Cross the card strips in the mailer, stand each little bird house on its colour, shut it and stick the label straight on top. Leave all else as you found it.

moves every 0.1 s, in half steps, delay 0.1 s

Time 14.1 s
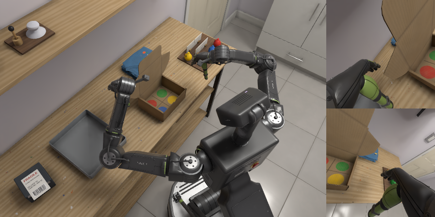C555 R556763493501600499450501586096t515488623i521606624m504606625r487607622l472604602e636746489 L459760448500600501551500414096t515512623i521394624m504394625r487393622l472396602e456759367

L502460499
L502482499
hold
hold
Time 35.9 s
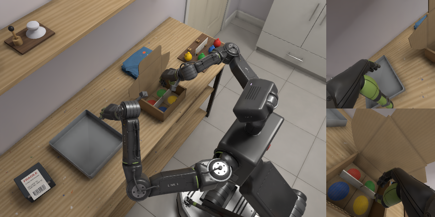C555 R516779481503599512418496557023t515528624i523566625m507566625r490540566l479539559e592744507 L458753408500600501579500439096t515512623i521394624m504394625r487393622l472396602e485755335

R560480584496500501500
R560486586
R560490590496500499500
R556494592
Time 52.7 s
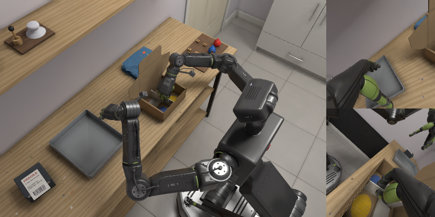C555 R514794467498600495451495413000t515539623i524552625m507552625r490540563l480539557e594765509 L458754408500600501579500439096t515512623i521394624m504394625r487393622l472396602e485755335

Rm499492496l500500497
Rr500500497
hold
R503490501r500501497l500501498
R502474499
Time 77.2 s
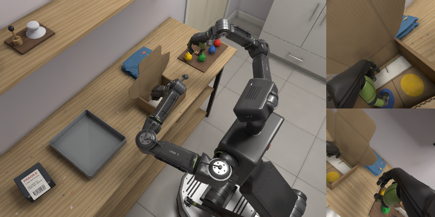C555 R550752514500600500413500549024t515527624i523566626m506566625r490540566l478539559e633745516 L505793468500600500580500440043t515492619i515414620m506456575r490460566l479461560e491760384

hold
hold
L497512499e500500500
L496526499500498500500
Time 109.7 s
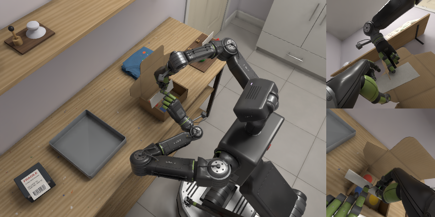C555 R509759461518598490424520562000t515538624i525551625m506551625r490543556l478542551e581724492 L510763445430521568519598489049t515497625i515410625m506457574r490460566l479461558e486772366

hold
hold
R509508516504500507500
R515520535508500512500
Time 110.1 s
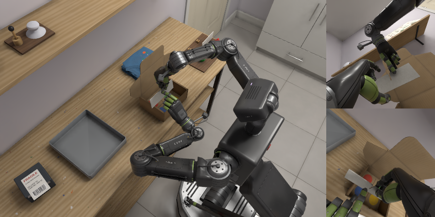C555 R509760461517598490424520562000t515538624i525551625m506551625r490543556l478542551e581724492 L510763445430521568519598489049t515497624i515410625m506457574r490460566l478461560e486772366

R522526550509500516500t504520492e547514542
R523528554510500520500 L499498498
R521524546510502518500 L480496489e496516459
R515520535506502513500 L456496478e496530421
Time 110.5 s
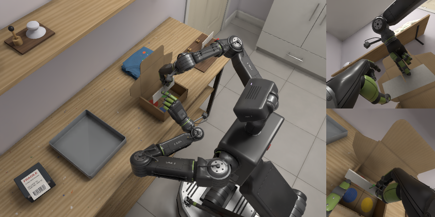C555 R513766472504600497423505563000t516538624i525551625m506551625r490543556l478542551e591727500 L510763445430521568519598489049t515497624i515410625m506457574r490460566l478461560e486772365

R507510517504500507500 L430498463499500498500e497516390
R503502503 L417496455497500497500e499484377
L414492453489500491500e504456377
L420488458480502483500e512444385
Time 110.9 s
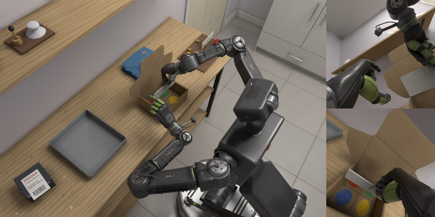C555 R514768476500600500423500563000t516538624i525551625m506551625r490543556l478542551e596730504 L493762437431525568521597487049t515497624i515410625m506457574r490460566l478461560e485774343

L434484464476502478500e518446404
L448484468476500476500e519448427
L456484474474500477500
L461484476473502475500
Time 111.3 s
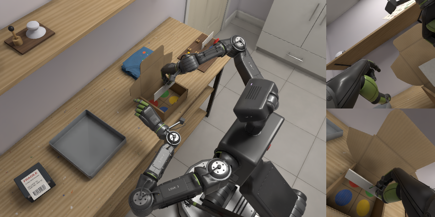C555 R514768476500600500423500564000t516538624i525551625m506551625r490543556l478542551e596730504 L479761429437547562537588470049t515497624i515410625m506457574r490460566l478461560e488762322

L464484478473502475500
Rt504521492i495488495 L464486478473500475500
L464486480473500475500
L464486480473502475500
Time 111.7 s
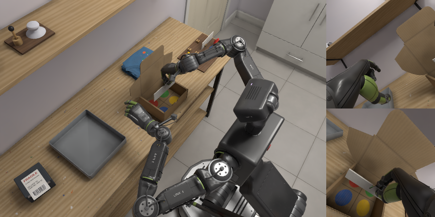C555 R514768476500600500423500563000t516539624i524551626m506551625r490543556l478542551e595730504 L470758424449570550552572453049t515497624i515410625m506457574r490460566l478461560e492754313

L464486480473502475500
L466488479474502477500
L469488482476502478500
L474490485479500481500e497476511
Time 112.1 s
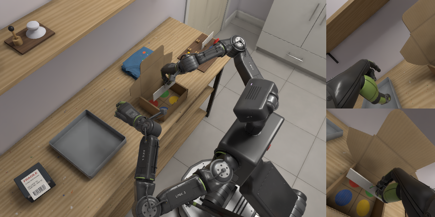C555 R514768476500600500423500563000t516539624i523552626m506551625r490543556l478542551e595730504 L463756419464586536562551440049t515497624i515410625m506457574r490460566l478461560e493749312

L487492492488500489500
hold
hold
L504498501
hold
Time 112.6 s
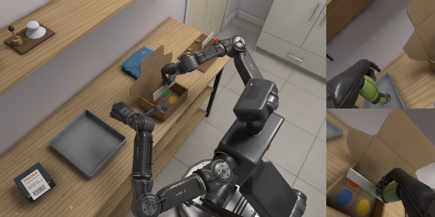C555 R514768476500600500423500563000t516539624i523552626m506551625r490543556l478542551e595730504 L460755417470591529565542437049t515497624i515410625m506457574r490460566l478461560e493746314

hold
hold
L504498501
hold
L503498501
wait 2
R501514504506494505500
R500530506509490510500t503520492m500492496
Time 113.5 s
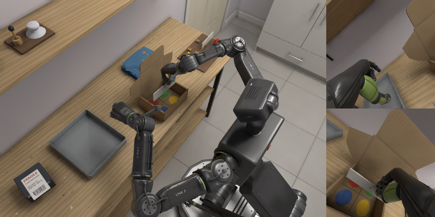C555 R513768476499600501422499563000t516539624i523552626m506551625r490543556l478542551e595730504 L460756417470591529565542437049t515497624i515410625m506457574r490460566l478461560e493746314

R501546504
R503558501
R503564501
R502562499501500502500e495526506
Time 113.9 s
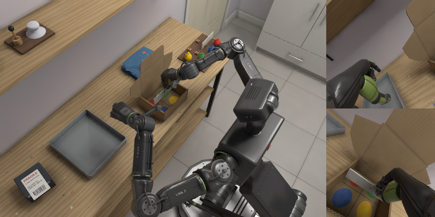C555 R513780477496600504420494560000t515539624i523552626m507551625r490543556l478542551e596735507 L460756417470591529565542437049t515497624i515410625m506457574r490460566l478461560e493746314

R502550499
R502536499
R503518501
R503504501
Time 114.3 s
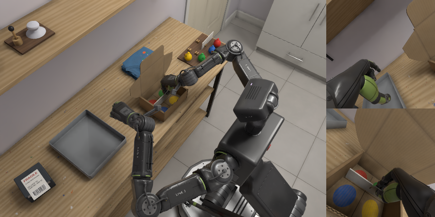C555 R513791477495600504420494560000t515539624i523552626m507551625r490543556l478542551e596740508 L460756417470591529565542437049t515497624i515410625m506457574r490460566l478461560e493746314

hold
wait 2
R504502499502502499500
R506506498502504499500
R504506499502502499500
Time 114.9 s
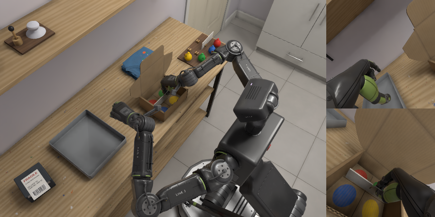C555 R513791477496600505420493560000t515539624i523552626m507551625r490543556l478542551e595741508 L460756417470591529565542437049t515497624i515410625m506457574r490460566l478461560e493746314

R502504499
R502502499
R503502501i498488495
R504504501
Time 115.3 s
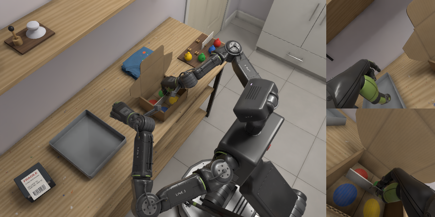C555 R513792476496600506421493561000t515539624i523552626m507551625r490543556l478542551e595741507 L460756417470591529565542437049t515497624i515410625m506457574r490460566l478461560e493746314

R503498501
hold
R502498499
hold
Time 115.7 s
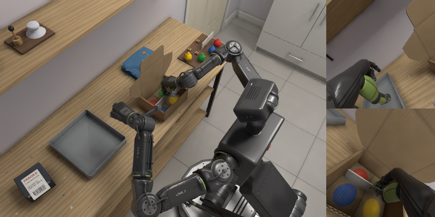C555 R513792477496600506421493561000t516539624i526551626m507552625r490543556l478542551e595742507 L460756417470591529565542437049t515497624i515410625m506457574r490460566l478461560e493746314

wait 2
Rt502513495i497493497m499495497
Rt500502500i499499500m500499500
Rt500498500i500502500m500502500
Rt500496500i500504500m500504500
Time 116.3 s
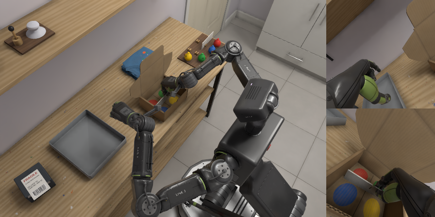C555 R514792476496600506421493561000t516538624i526551626m507552626r490543556l478542551e595742507 L460756417470591529565542437049t515497624i515410625m506457574r490460566l478461560e493746314

Rt500493499i502510499m500510499r500499501l500499501
Rt500492500i500513500r500499502
Rt499496500i499508500m499506500r500498506l501498505
Rt499500500i497502500r500499504l501499504
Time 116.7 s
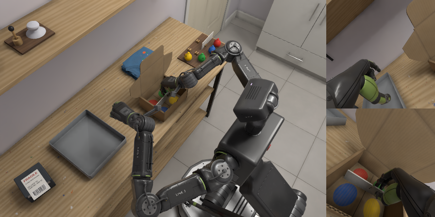C555 R514792476496600506421493561013t516532624i527560625m507560625r490542557l478541551e595742507 L460756417470591529565542437049t515497624i515410625m506457574r490460566l478461560e493746314

Rr500498504l501498504
Rr500498503l500499505
Rr500498503
Rr500500502
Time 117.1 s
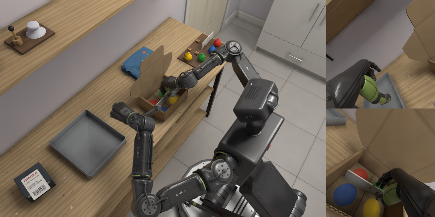C555 R514792476496600506421493561016t515532624i524562625m506562625r490540562l479539557e595742507 L460756417470591529565542437049t515497624i515410625m506457574r490460566l478461560e493746314

Rr500500502
R503490501r500501501
R503474501r500501501
R504460501t500496500i500504500m500504500r500501501
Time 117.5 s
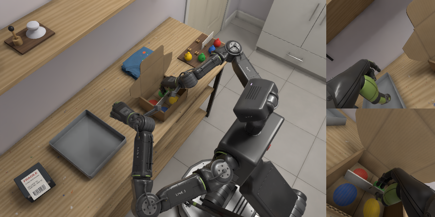C555 R514792476496600506421493561015t515532624i524562625m506562625r490539565l478539560e595741507 L460756417470591529565542437049t515497624i515410625m506457574r490460566l478461560e493746314

R507460502
R514462512
R530460528
R544458547497500499500
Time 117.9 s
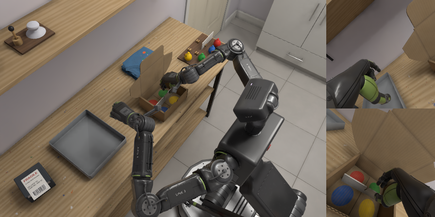C555 R515784478496600506421493561022t515528624i524566625m506566625r490540566l478539560e597738508 L460756417470591529565542437049t515497624i515410625m506457574r490460566l478461560e493746314

R555456562e576490522
R562460573e589494523
R564466577
R561474582499500498500
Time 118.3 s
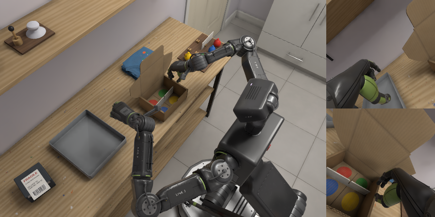C555 R526775490496600505421494561023t515528624i524566625m506566625r490540566l478539560e613736512 L460756417470591529565542437049t515497624i515410625m506457574r490460566l478461560e493746314

R558486587497500499500
R557494589497498499500
R555500590
R551506589e565520499
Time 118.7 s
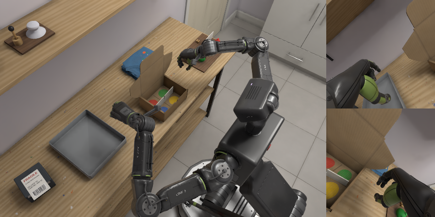C555 R539772509497600503420496560023t515528624i524566625m506566625r490540566l478539560e632741515 L460756417470591529565542437049t515497624i515410625m506457574r490460566l478461560e493746314

R549512590499500498500e560518496
R548516592e549520495
R546518593
R543518591498500501500
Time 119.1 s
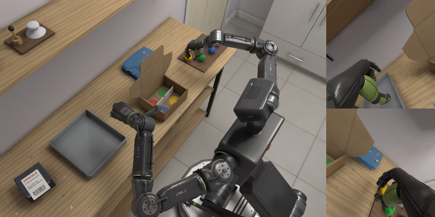C555 R550774530498600503420497560023t515528624i524566625m506566625r490540566l478539560e644746514 L460755417470591529565542437049t515497624i515410625m506457574r490460566l478461560e493746314

R541516592497500499500
R541516592
R541512592
R544510593500500500500
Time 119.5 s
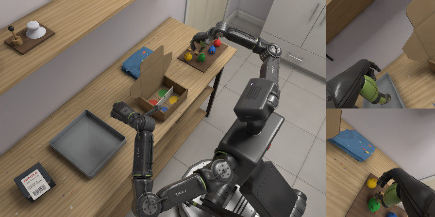C555 R559779550499600501420499560023t515528624i524566625m506566625r490540566l478539560e650750514 L460755417470591529565542437049t515497624i515410625m506457574r490460566l478461560e493746314

R546508593e494496502
R545506591500500500500
R544502589
R541504579499500498500
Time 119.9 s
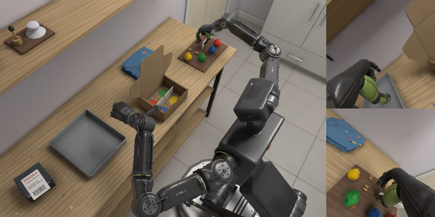C555 R569781571499600500420499560023t515528624i524566625m506566625r490540566l478539560e649750514 L460755417470591529565542437049t515497624i515410625m506457574r490460566l478461560e493746314

R533506559
R522504537
R512500517
hold
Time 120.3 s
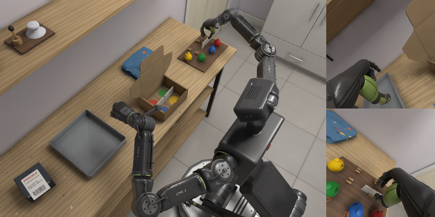C555 R577783585500600499420500560023t515528624i524566625m506566625r490540566l478539560e643750515 L460755417470591529565542437049t515497624i515410625m506457574r490460566l478461560e493746314

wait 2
R501496497
hold
R499496496
hold
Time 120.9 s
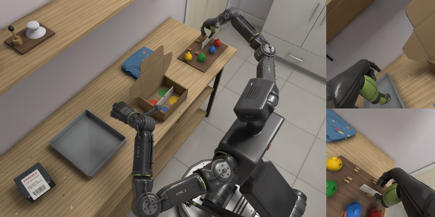C555 R577783586500600500420500560023t515528624i524566625m506566625r490540566l478539560e642750515 L460755417470591529565542437049t515497624i515410625m506457574r490460566l478461560e493746314

R501496496
hold
R501496497
R499504498
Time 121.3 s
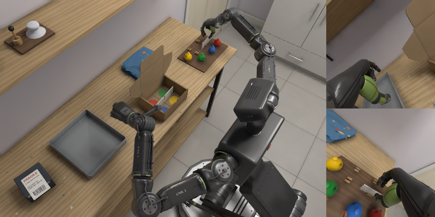C555 R577782585500600500420500560023t515528624i524566625m506566625r490540566l478539560e643750515 L460755417470591529565542437049t515497624i515410625m506457574r490460566l478461560e493746314

R497524499500496500500
R497540499502494499500
R499542498
R499532498
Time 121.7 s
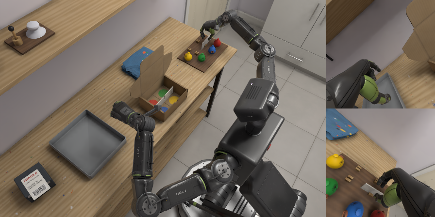C555 R577788586500600500419500558023t515528624i524566625m506566625r490540566l478539560e643752515 L460755417470591529565542437049t515497624i515410625m506457574r490460566l478461560e493746314

R501514497
hold
hold
Rt500504500i500495500m500495500
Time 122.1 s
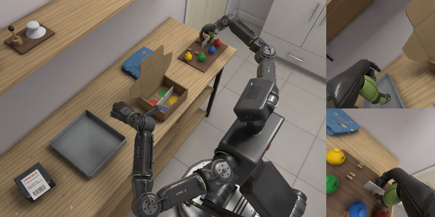C555 R577792585500600500419500558023t515528624i524566625m506566625r490540566l478539560e644754515 L460755417470591529565542437049t515497624i515410625m506457574r490460566l478461560e493746314

hold
Rt500504500i500495500m500495500
R499498498t500503500i500494500m500495500
Rt500503500i500495500m500495500
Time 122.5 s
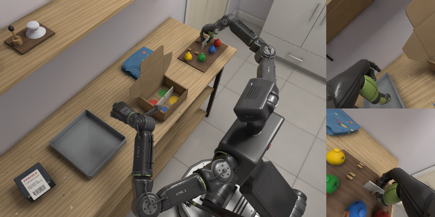C555 R577792585500600500419500558014t515532624i524561625m506561625r490540566l478539560e644754515 L460755417470591529565542437049t515497624i515410625m506457574r490460566l478461560e493746314

Rt500503500i500494500m500495500
R501496497t500503501i500494500m500495500
Rt500504501i500494500m500495500
Rt500504500m500495500
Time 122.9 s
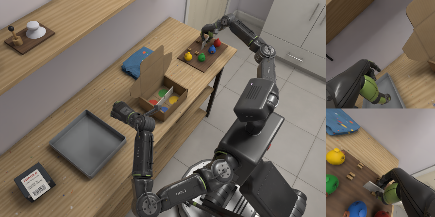C555 R576792585500600500419500558004t515535625i524554626m506555626r490540566l478539560e644754515 L460755417470591529565542437049t515497624i515410625m506457574r490460566l478461560e493746314

Rt500506500m500496500
Rt500505498i499497499m500498499
Rt501512496i498493497m500496497r500500498l501501498
Rt502519492i497490496m499492495r500500497
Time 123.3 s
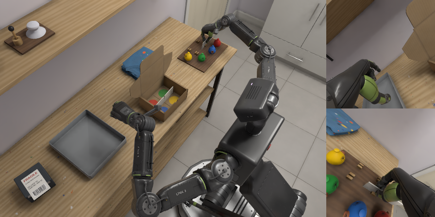C555 R576792585500600500419500558000t515537625i524552626m506552626r490540566l478539560e644754515 L460755417470591529565542437049t515497624i515410625m506457574r490460566l478461560e493746314

Rt502521491i497489495m499491494l501501497
Rm499491495r500500497
Rt502520492r500500497l500500498
Rl500500498
Rr500500497l500500498
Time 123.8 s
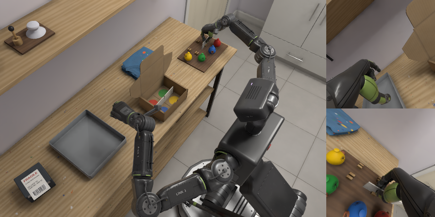C555 R576792586500600500419500558000t515539624i525551625m507552625r490540561l479540556e644754515 L460755417470591529565542437049t515497624i515410625m506457574r490460566l478461560e493746314

hold
R501488497r500501497l500501498
R501468497500498500500
R495446491500494500500
R483432474500486500500r499501498l500501498e489472499
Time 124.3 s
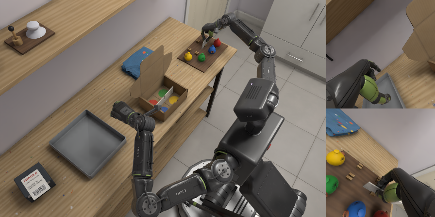C555 R577790586500600500418500558000t515539624i525551625m507552625r490541558l478541553e643753515 L460755417470591529565542437049t515497624i515410625m506457574r490460566l478461560e493746314

R471430453500478500500
R460440431500472500500
R455456416500470500500t503520492r500502499
R456466407500470500500
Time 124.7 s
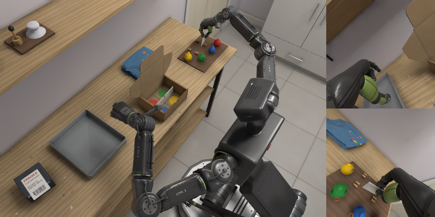C555 R570776576500600500410500545000t515539624i525551625m507552625r490542556l478542551e642748515 L460755417470591529565542437049t515497624i515410625m506457574r490460566l478461560e493746314

R461474403500470500500
R465480400500470500500
R468484397498470501500e510494497
R472486396498470501500
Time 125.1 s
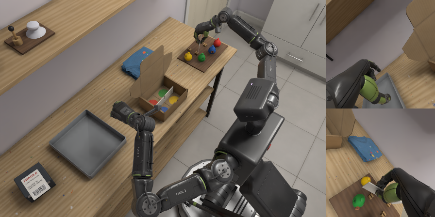C555 R561771555500600501403500523000t515539624i525551625m507552625r490543556l478542551e644748515 L460755417470591529565542437049t515497624i515410625m506457574r490460566l478461560e493746314

R478486396500470500500
R482490395500470500500
R486492393498468501500
R488492393498468501500
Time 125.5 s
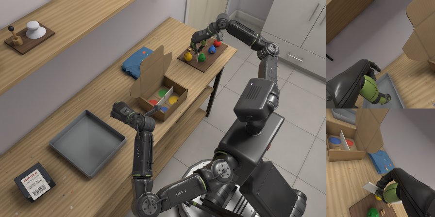C555 R555768532500600501400500500000t515539624i525551625m507552625r490543556l478542551e646747514 L460755417470591529565542437049t515497624i515410625m506457574r490460566l478461560e493746314

R490492394500468500500e494490500
R490492394499468498500
R486492393497468499500
R477494394498468501500
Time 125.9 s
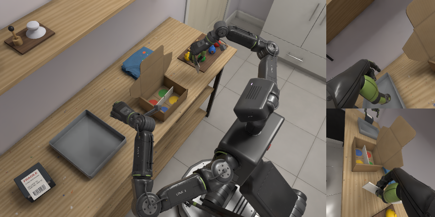C555 R552767509500600501403500475000t515539624i525551625m507552625r490543556l478542551e644746515 L460755417470591529565542437049t515497624i515410625m506457574r490460566l478461560e493746314

R467496399498468501500
R451496409500466500500e430482503
R437498419500466500500e411478498
R424500430498466501500e401484493
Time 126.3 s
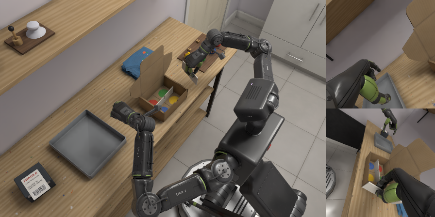C555 R545766487500600500413500452000t515539624i525551625m507552625r490543556l478542551e632743516 L460755417470591529565542437049t515497624i515410625m506457574r490460566l478461560e493746314

R415504436498468501500
R416506440500468500500
R428506443500470500500
R449506451499476503500
